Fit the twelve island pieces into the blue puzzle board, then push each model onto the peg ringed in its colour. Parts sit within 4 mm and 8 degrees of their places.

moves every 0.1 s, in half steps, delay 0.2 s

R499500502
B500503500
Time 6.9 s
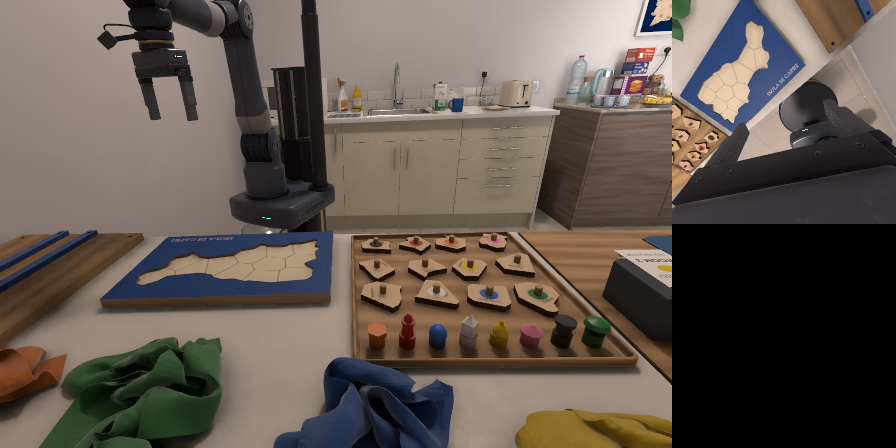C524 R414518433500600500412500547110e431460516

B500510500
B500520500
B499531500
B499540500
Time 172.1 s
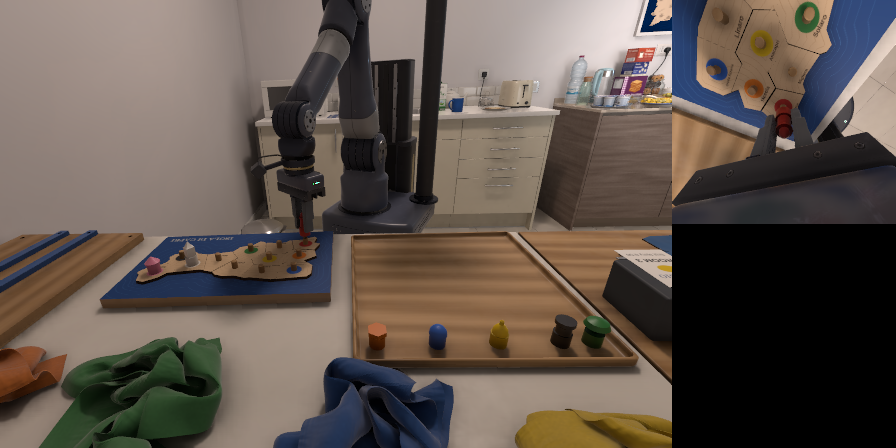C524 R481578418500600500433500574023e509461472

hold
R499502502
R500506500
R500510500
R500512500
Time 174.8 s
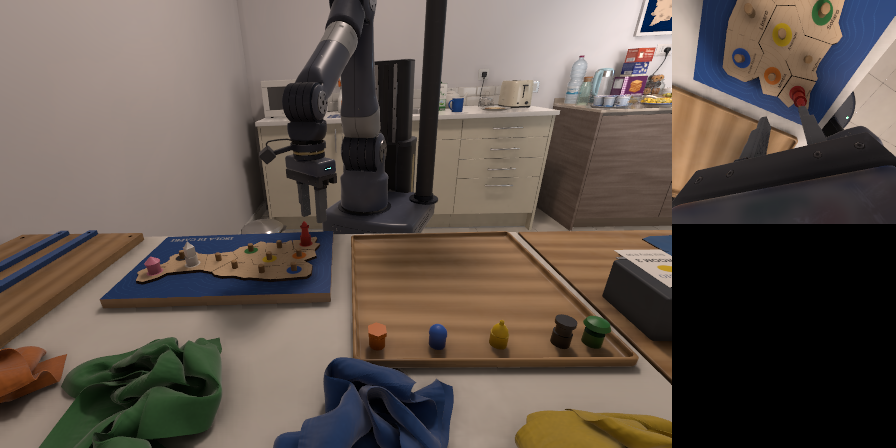C524 R489569412500600500433500574043e513460476

R589498438
R589500438498498499500
R586500439
R586500439
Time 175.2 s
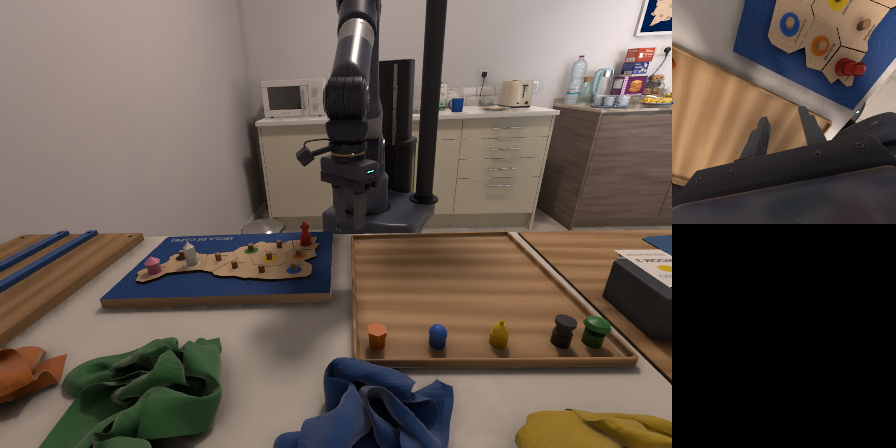C524 R509568399499600500432499574043e516461469

R588500440
R589500438
R587500437501498498500
R586500439
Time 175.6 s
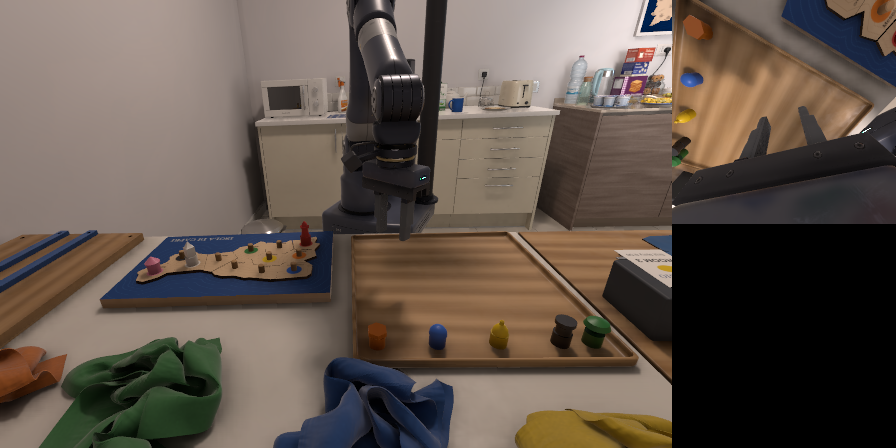C524 R528568385499600500432500573043e521464459

R585500440
R588498440498500499500
R588498440
R588500440
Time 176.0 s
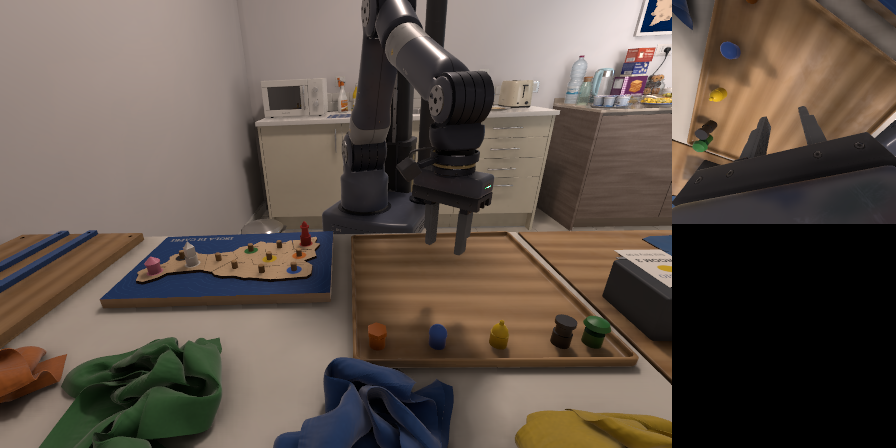C524 R548568372499600501431499573043e529471446

R586500439
R585500440498498499500
R588504440
R586512441
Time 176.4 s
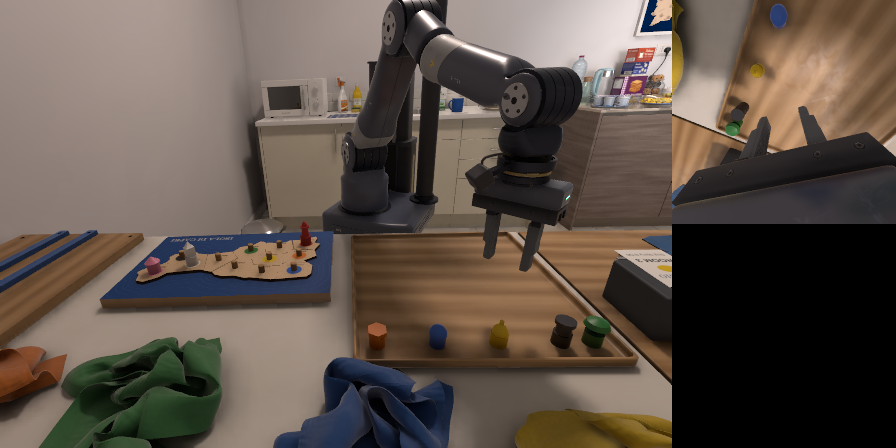C524 R568568358500600500431499573043e538480435

R580520444
R567532452
R550540465
R527534483
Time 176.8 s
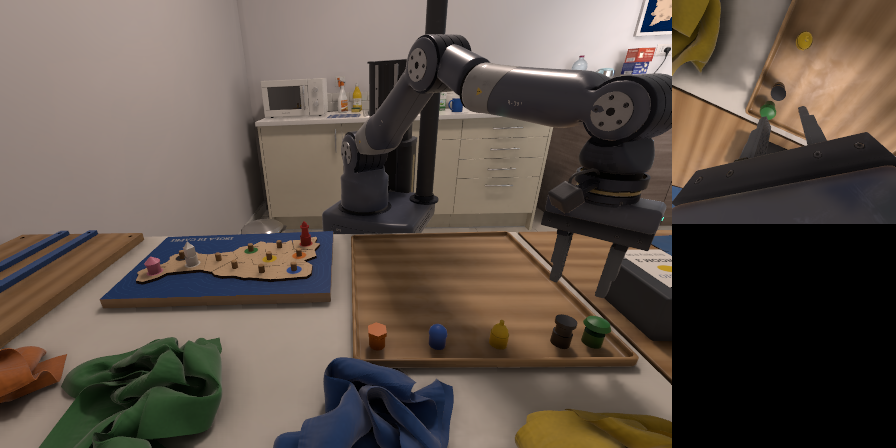C524 R586572346500600500431499572043e549497423

R509524494
R501510498
hold
R499498502
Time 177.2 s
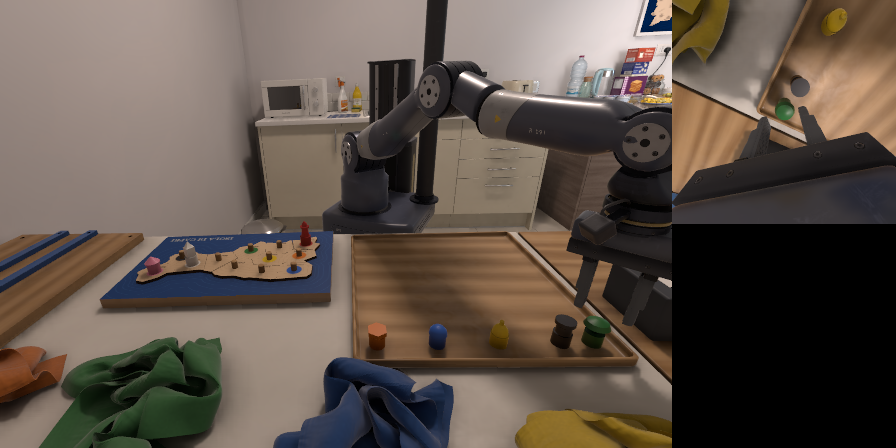C524 R592579342500600500431500572043e554508417

hold
R499500502
R499512504
R499526504
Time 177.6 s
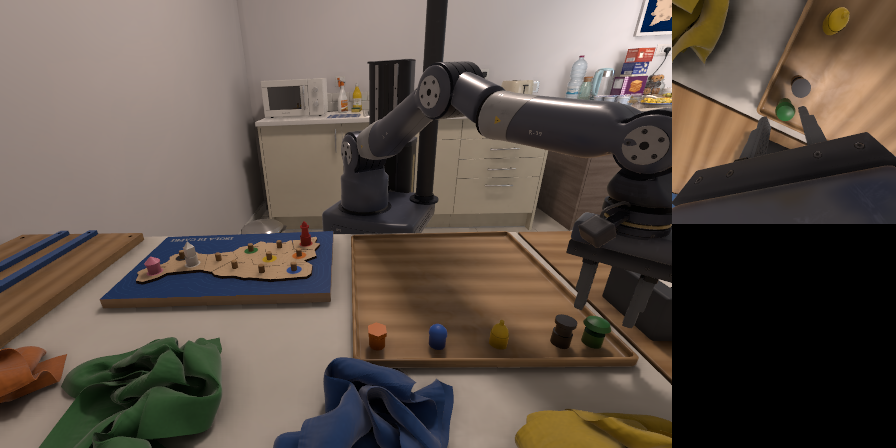C524 R592579342500600500431500572043e554508417

R499534504
R499536502
R499528502
R499518502
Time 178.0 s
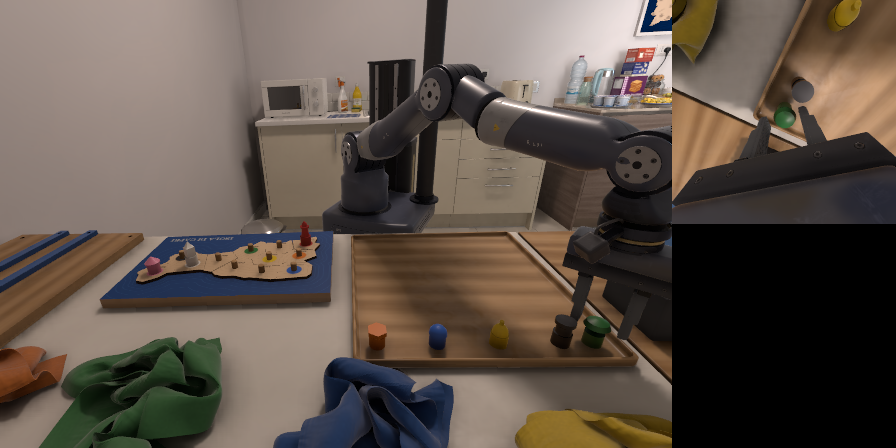C524 R592586342500600500431500572043e555509417

hold
hold
R499498502500500500460
R499498502500500500460
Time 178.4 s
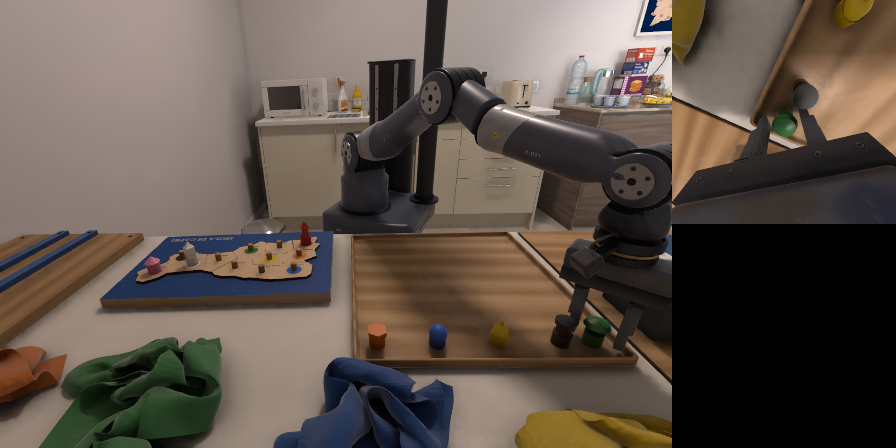C524 R592589342500600500431500572043e555511416

R499498502500500500460
hold
hold
hold
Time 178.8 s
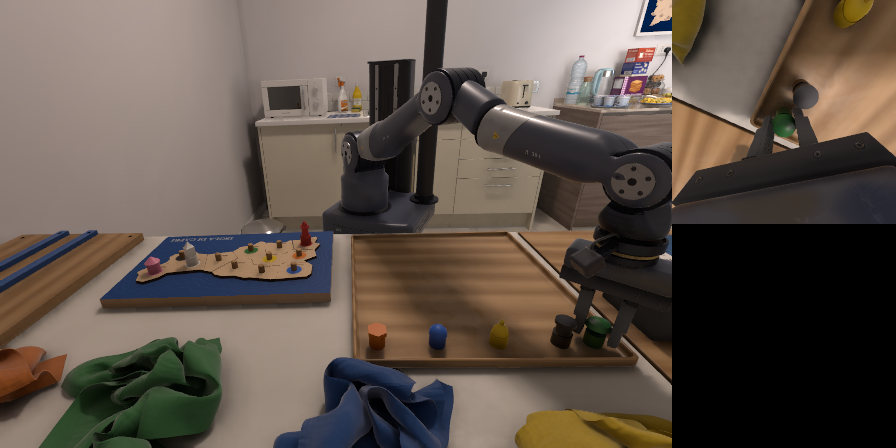C524 R592589342500600500431500572029e555511416

hold
hold
R499496504
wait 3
R498484503
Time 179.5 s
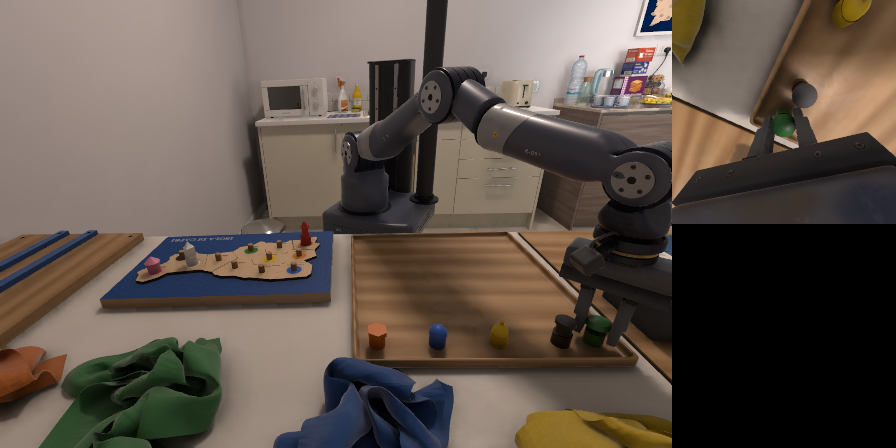C524 R592589343500600500431500572029e555511416

R497464505
R486440510
R468426517
R439440533
R417464544
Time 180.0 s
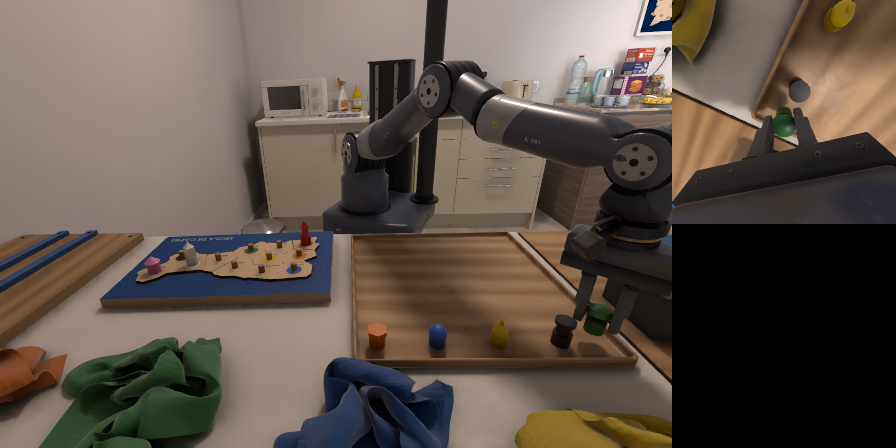C524 R591582343500600500431500572029e554507418

R406484548
R402494550500498500500
R402498550
R404498552
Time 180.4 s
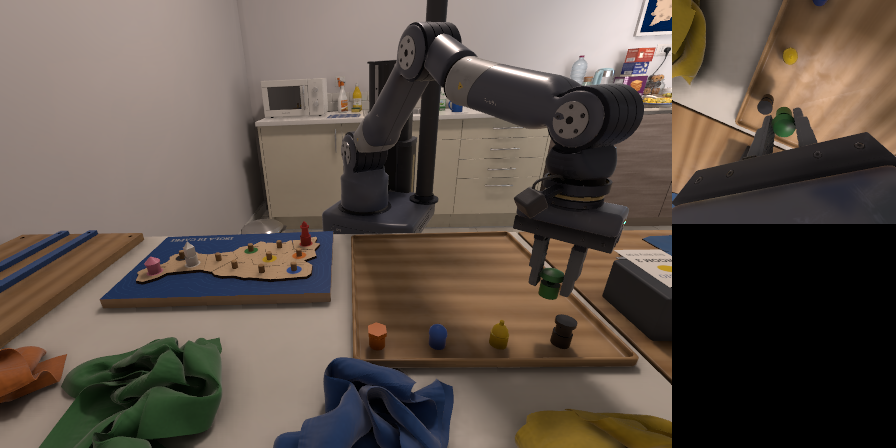C524 R574573351500600500431500572029e544490427

R403498553
R404498552
R402498550
R402498550
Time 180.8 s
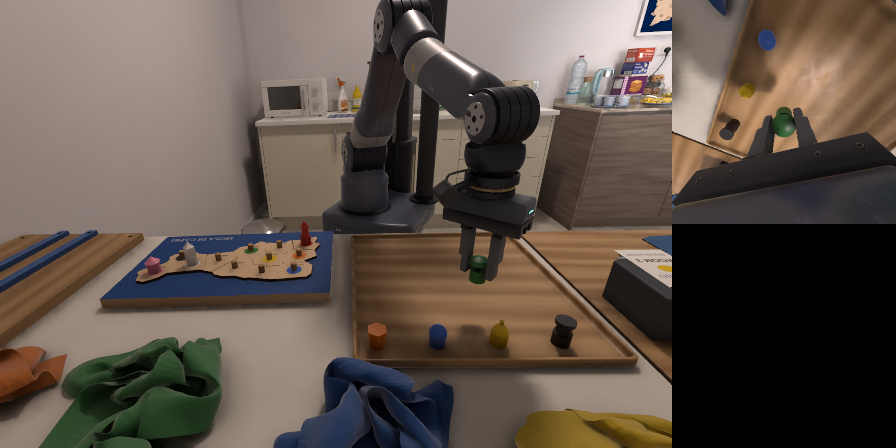C524 R553573362501600499430501571029e533478436

R402498550
R403498549
R402498550502498501500
R404498552
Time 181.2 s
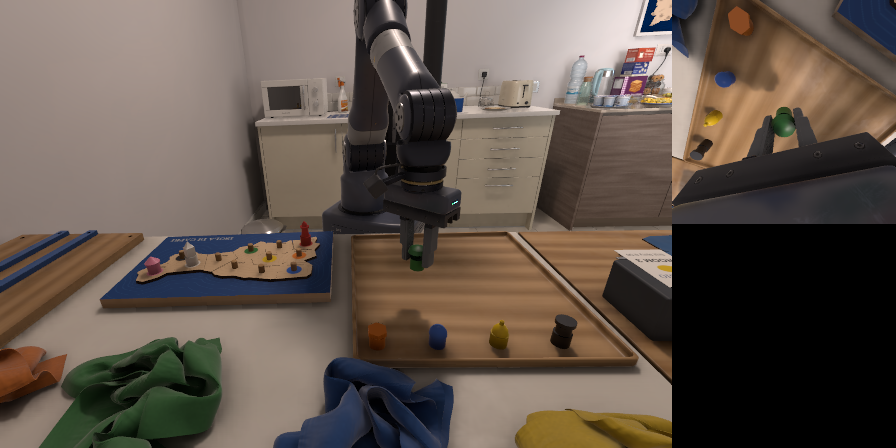C524 R531573372501600500430501571029e523471445

R404498552
R403498549
R403500549
R404500552
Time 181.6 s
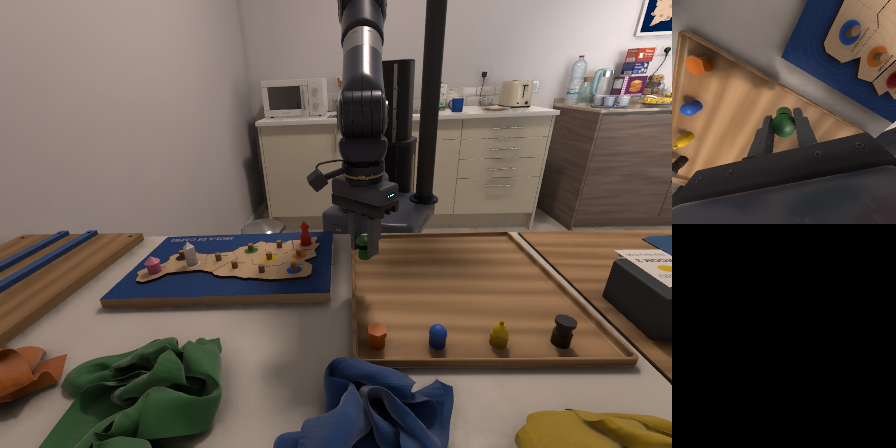C524 R510573383500600500429500571029e515467453

R402498550
R403498549499498502500
R402500550
R405500550
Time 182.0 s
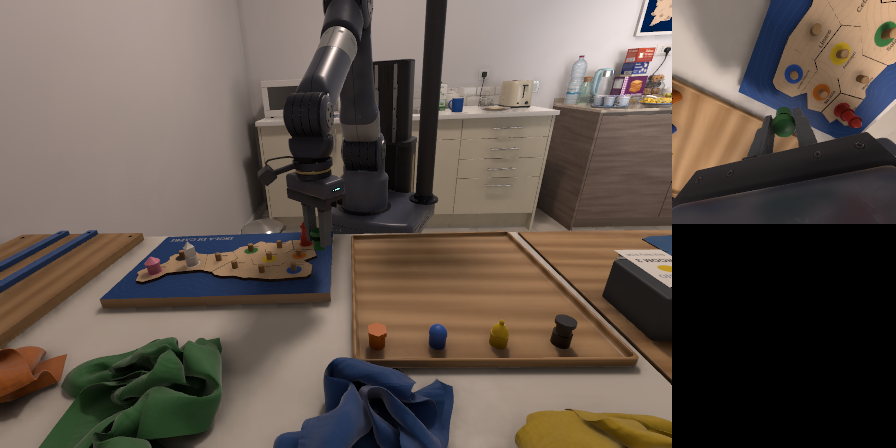C524 R488573393500600500429500571029e508465459

R405500550
R406500548
R415506543
R433512535
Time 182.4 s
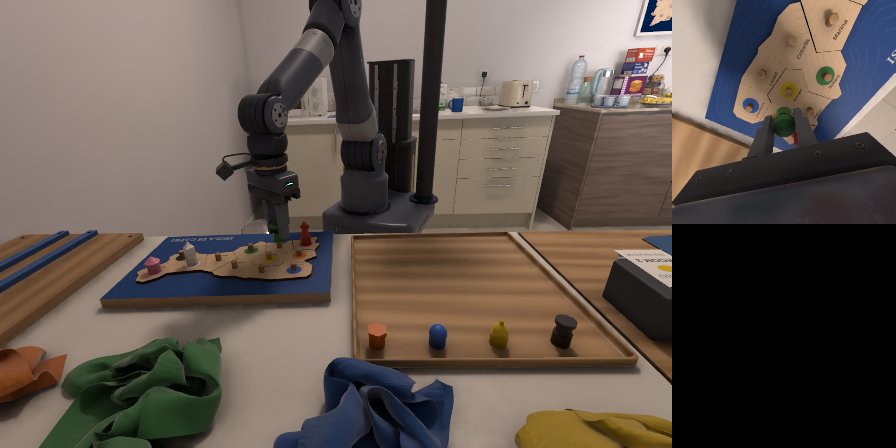C524 R467573404500600500429500570029e502465463

R458516521
R480516510
R492510504500500500500
hold
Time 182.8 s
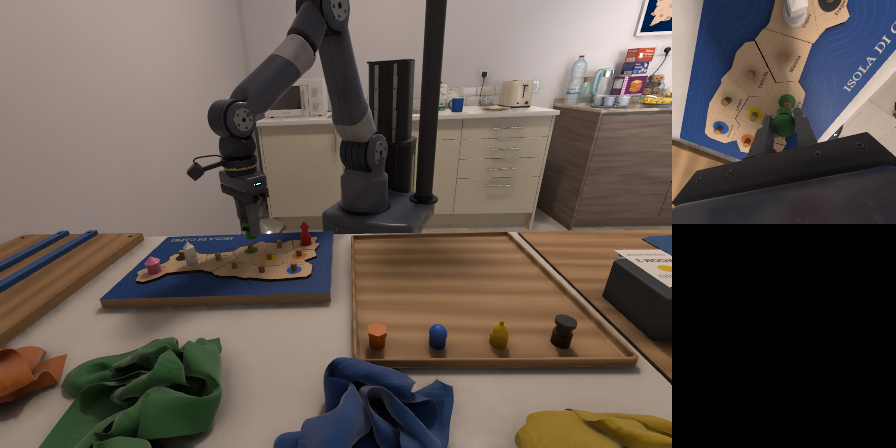C524 R452576411500600500429500570029e495466463

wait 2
R502500501
hold
R500504500
R500508500
R500510503
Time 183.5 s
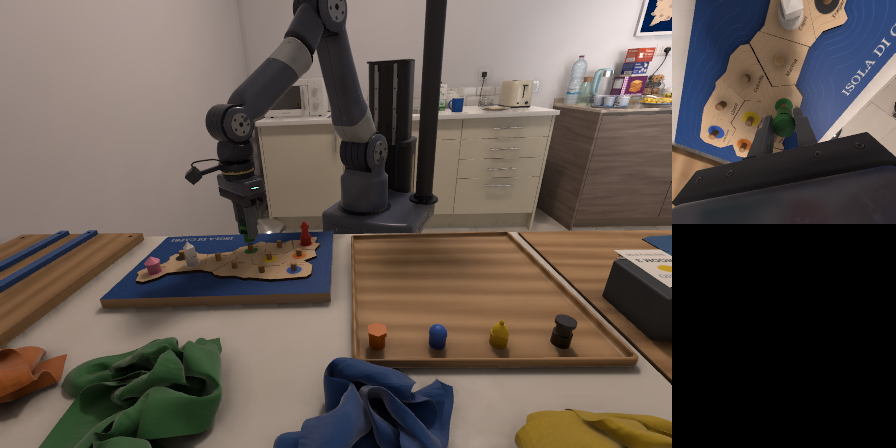C524 R451577411500600500429500570029e494467462

R500510503
R499512502
R500512500
R500510500
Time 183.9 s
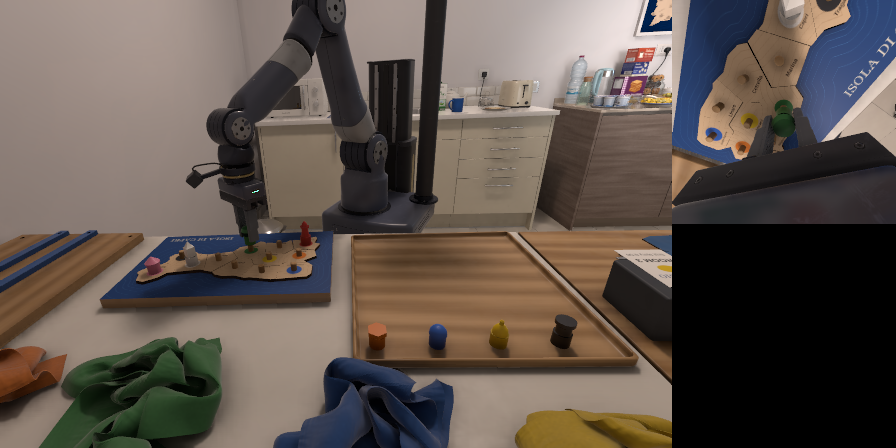C524 R451579412500600500429500570029e493467461

R500510500
R500510503
R500508503
R500504500500500500510
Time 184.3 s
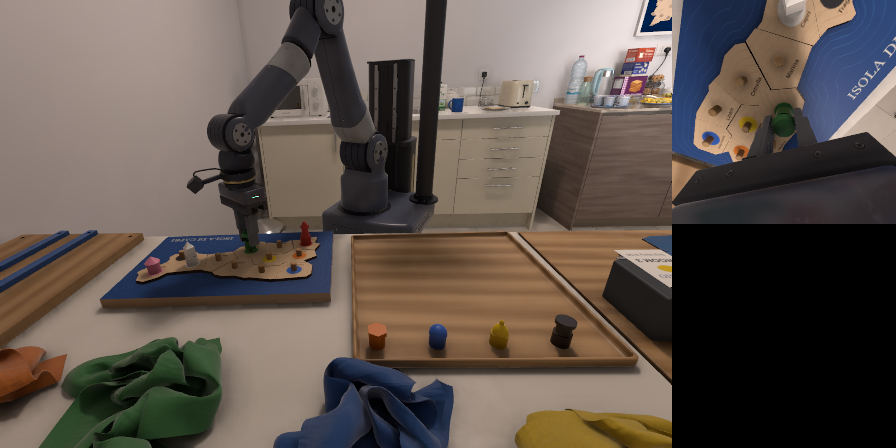C524 R451582411500600500429500570029e492468460

R500502500500500500509
hold
hold
hold
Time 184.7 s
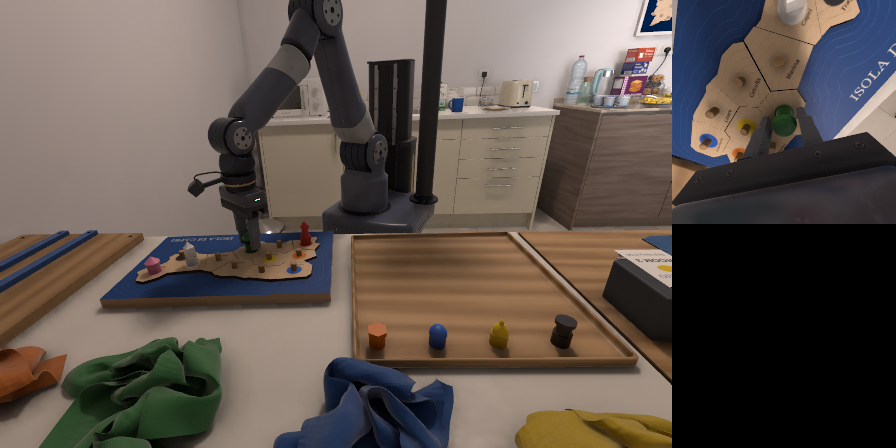C524 R451583411500600500429500570038e492468460

hold
hold
hold
R502500501
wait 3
R500484500500500500497
R500468500
R507454497
R517452490
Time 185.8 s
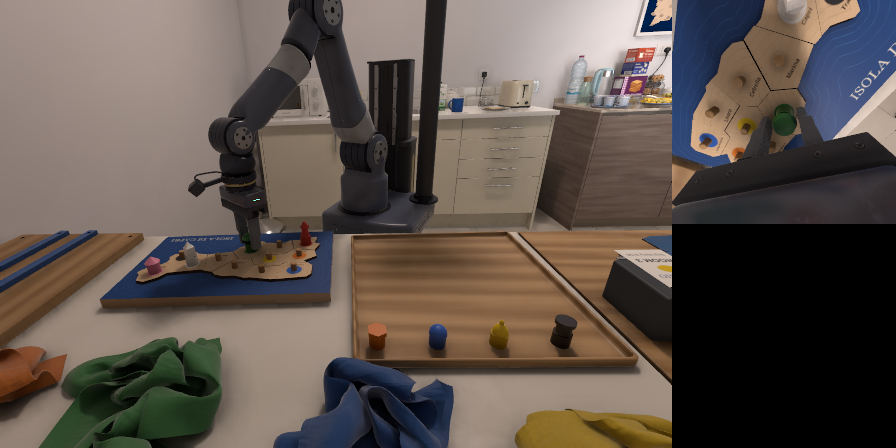C524 R451582411500600500429500570037e492468460

R544464473
R570476454
R586488446
R587494444
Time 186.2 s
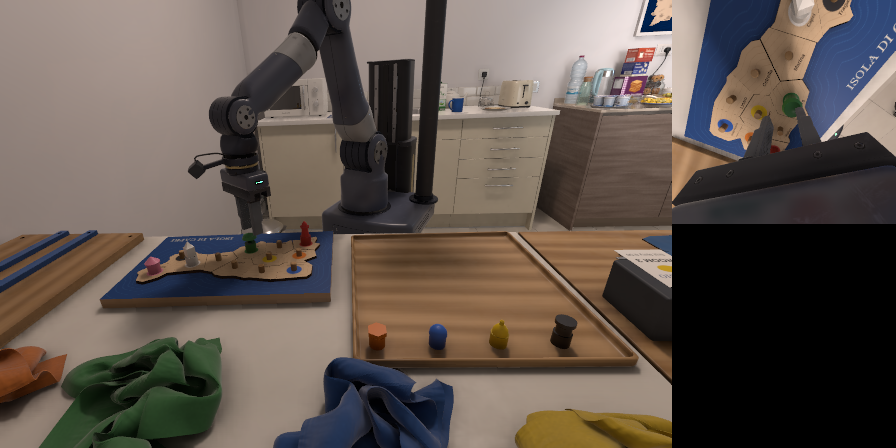C524 R456573408500600500429500570035e497465463

R588496443
R588498443498498499500
R590500444
R590500444
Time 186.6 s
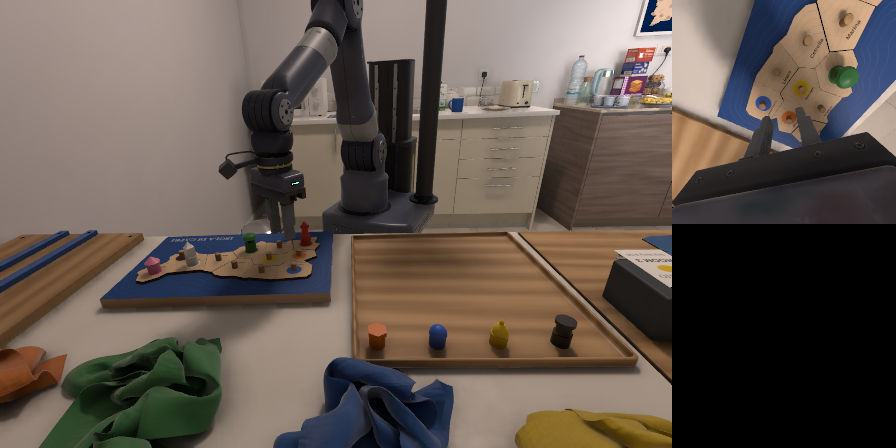C524 R475571396500600500429500570035e504465460

R591500442
R588500443
R588500443500498500500
R587498444
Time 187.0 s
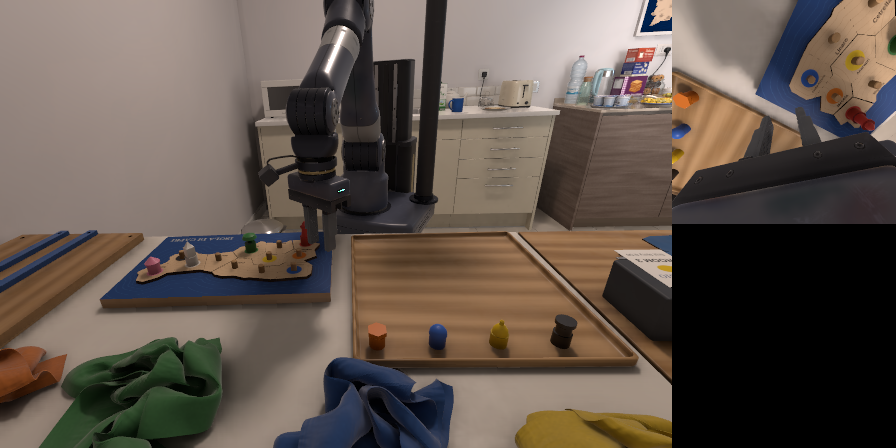C524 R495571383500600500428500570035e510467453

R587498444
R588500443
R588500443
R587498444
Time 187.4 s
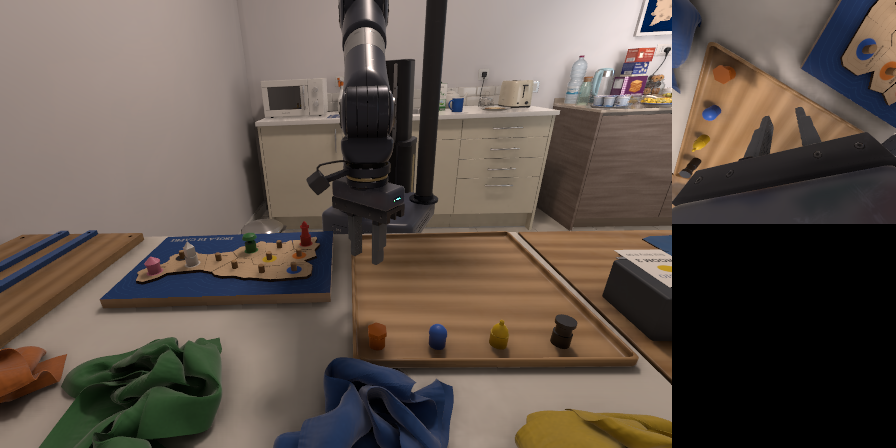C524 R515571371499600500428499569035e517471444

R587500444500498497500
R588502443
R588506443
R586510446
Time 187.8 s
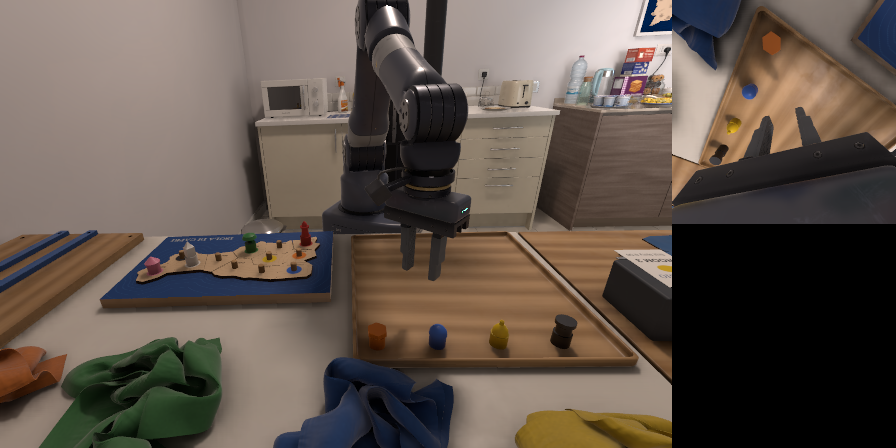C524 R535572358500600500427500569035e525478435

R571518455
R557524465
R535526478
R514522490
